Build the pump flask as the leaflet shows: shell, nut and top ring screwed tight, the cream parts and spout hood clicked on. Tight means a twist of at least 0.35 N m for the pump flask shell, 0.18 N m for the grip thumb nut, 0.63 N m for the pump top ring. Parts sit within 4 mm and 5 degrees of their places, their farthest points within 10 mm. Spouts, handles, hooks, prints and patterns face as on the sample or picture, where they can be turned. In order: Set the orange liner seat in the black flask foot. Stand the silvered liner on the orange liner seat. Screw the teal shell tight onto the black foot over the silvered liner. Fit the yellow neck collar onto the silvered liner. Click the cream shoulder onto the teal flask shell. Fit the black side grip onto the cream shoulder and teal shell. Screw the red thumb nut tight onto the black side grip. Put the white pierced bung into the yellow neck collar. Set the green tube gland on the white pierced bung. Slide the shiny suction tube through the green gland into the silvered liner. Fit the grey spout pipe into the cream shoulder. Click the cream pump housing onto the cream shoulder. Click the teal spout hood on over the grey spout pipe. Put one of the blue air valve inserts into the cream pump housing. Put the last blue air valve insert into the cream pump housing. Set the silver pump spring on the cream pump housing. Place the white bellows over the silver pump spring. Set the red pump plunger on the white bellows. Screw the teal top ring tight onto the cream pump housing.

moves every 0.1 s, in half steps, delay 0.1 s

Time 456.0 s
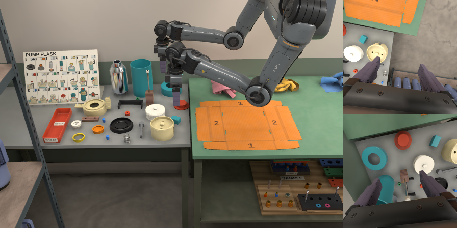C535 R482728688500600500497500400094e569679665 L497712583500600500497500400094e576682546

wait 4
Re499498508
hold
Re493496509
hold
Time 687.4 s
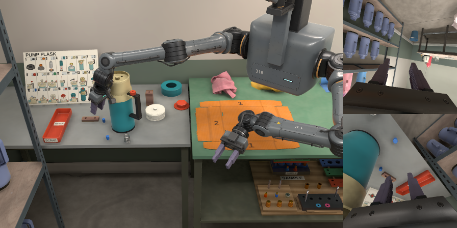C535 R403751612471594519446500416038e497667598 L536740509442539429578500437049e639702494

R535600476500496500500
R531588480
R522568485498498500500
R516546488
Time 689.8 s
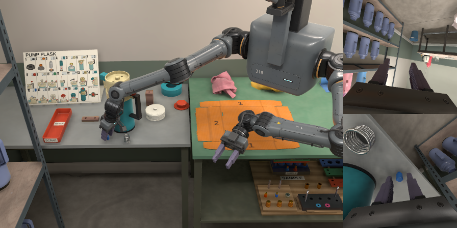C535 R409780608471594517448499415035e499684596 L536740509442539429578500437049e639703494

hold
R500500500500500500475
hold
hold
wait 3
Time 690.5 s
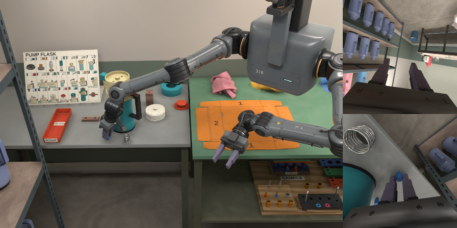C535 R409780608471594517448499415015e499684596 L536740509442539429578500437049e639702494

R500490500
R500476500500502500500
R500456500500510500500
R501436504502522498500
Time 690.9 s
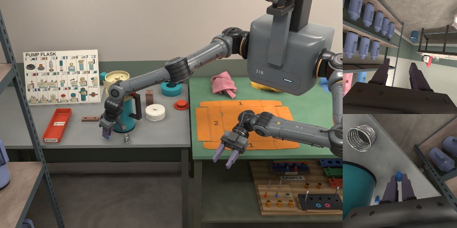C535 R410777608471594518446499416014e500681595 L537740509442539429578500437049e639702494

R503418506502534498500
R503406508500542500500
R505400509500546500500
R507400509500546500500e493426521
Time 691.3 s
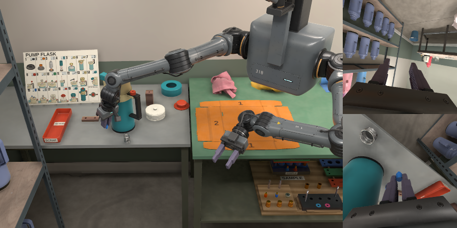C535 R410758609477594525425500433014e499667596 L536740509442539429578500437049e639702494

R507400509500546500500e493426527
R507400509500546500500e487432541
R505402509500546498500e486438547
R507402509500546500500
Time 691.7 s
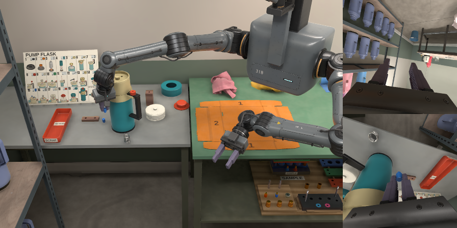C535 R412735611487594532407499464014e497652604 L536740509442539429577500437049e639703494

R509402511500548500500
R510404515500550498500
R513406522500550498500
R519410527502552500500
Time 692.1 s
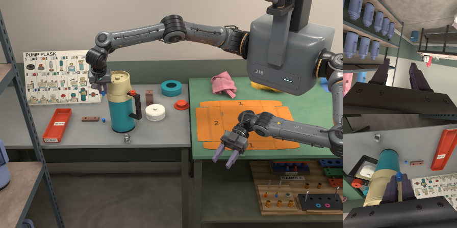C535 R414713614500594534400500501014e494640617 L536740509442539429577500437049e639703494

R526428537502552500500
R535456557500552498500
R538490563500550498500
R532524552500544500500
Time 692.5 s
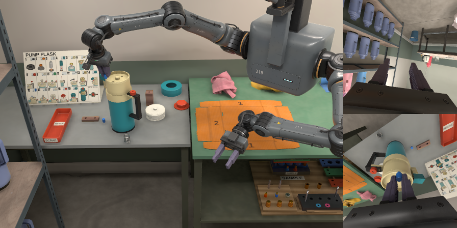C535 R420700624514594531409500541014e497631625 L536740509442539429577500437049e639703494

R520538533500534500500
R510534513500524500500
R502522502500512500500
R500510500500504500500
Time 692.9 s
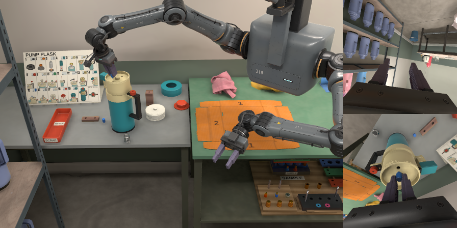C535 R424707630521594527421500561014e496631627 L537740509442539429578500437049e639703494

hold
hold
hold
R500506500500496500500
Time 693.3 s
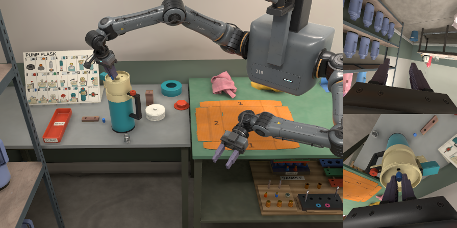C535 R424707631521594527421500562014e496631627 L536740509442539429578500437049e639703494

R500514500500494500500
R502522498502494500500
R502526498
R504524500
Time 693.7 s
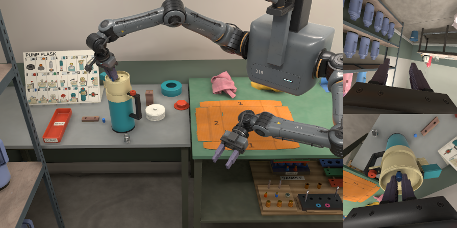C535 R424711630520594529419499559014e496632624 L536740509442539429578500437049e639703494

R508526503
R508524503
R508526503
R510524503
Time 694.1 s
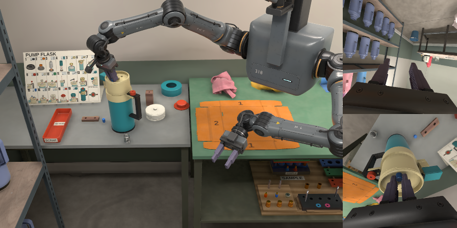C535 R424712630519594529419499559015e496632624 L536740509442539429578500437049e639702494

R508520503
R506512503
R504504502
R502502500
R502502500
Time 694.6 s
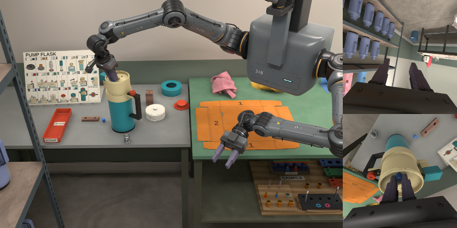C535 R424712630519594528419499559014e496632624 L536740509442539429578500437049e639703494

hold
hold
R502502500498500500510
hold
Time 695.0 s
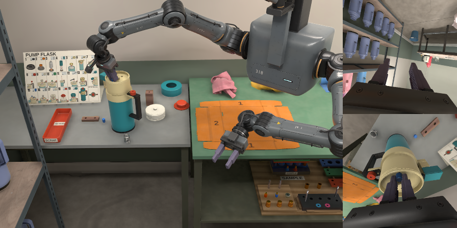C535 R424712630520594528419499559014e496632624 L536740509442539429578500437049e639703494

hold
hold
R498498500
R496488498
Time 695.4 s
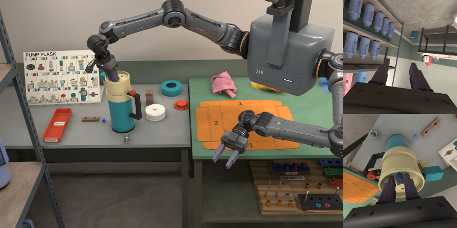C535 R424712630520594528419500559024e496632625 L537740509442539429578500437049e639703494

R495478493502500500500
R495476491
R495480493
R496488498
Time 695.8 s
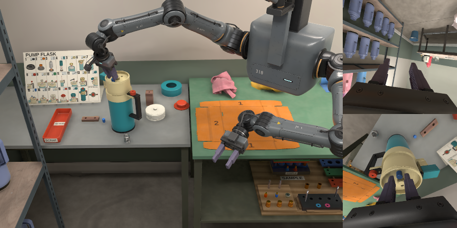C535 R423708629520594528419499559024e496632625 L536740509442539429578500437049e639703494

hold
hold
hold
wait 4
B501499505
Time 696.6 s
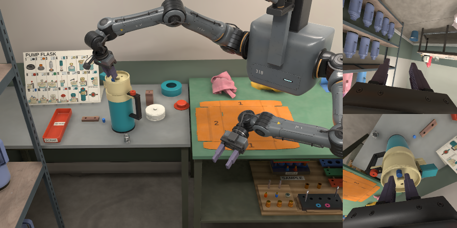C535 R423707629520594528419499559024e496632626 L536740509442539429578500437049e639703494

B503495518
R500500498 B506490535
B509486550
B511484558
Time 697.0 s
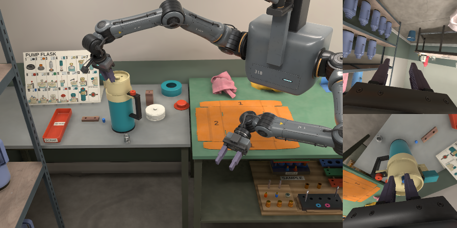C535 R420707615517594530415499552024e491632614 L542740503447539424582500443049e647703497

B511484558
B509486551
B507490537
B504495519
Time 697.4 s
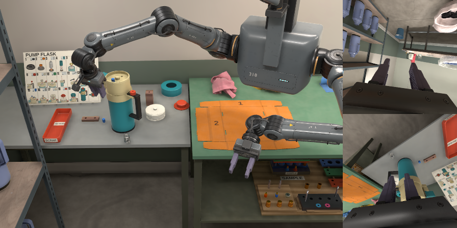C535 R415707581512594532407499537024e486632594 L554740492461539417590500457049e658703503

hold
hold
hold
hold
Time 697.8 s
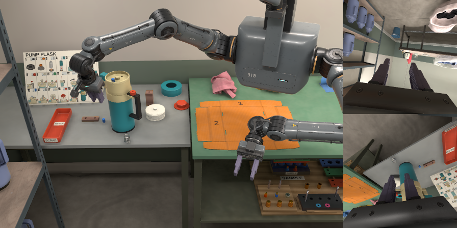C535 R415707578512594533407499536024e486632593 L555740491462539416591500459049e659703503

hold
R495490507498500502500
R490484519494500501500
R477500537485498504500
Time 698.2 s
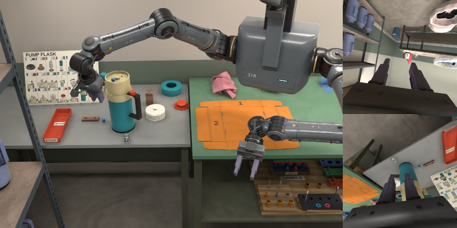C535 R414706579511594531407499536024e486630595 L555740491462539416591500459049e659703503

R467524556479498505500
R461544570475498507500
R457556573473498509500
R454560575473498509500
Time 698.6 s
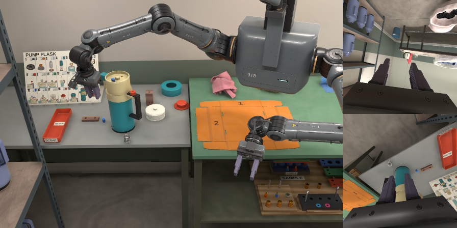C535 R406712592506599515406501534024e482629603 L555740491462539416591500459049e659703503

R454558575473498509500
R454558575473498509500
R454558577472498511500
R456558577472498511500
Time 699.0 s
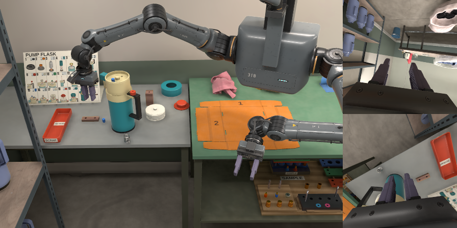C535 R396726609500600494405502533024e473635617 L555740491462539416591500459049e659703503

R456558575473498509500
R454556575473498509500
R454556575472498511500
R458560575472498511500
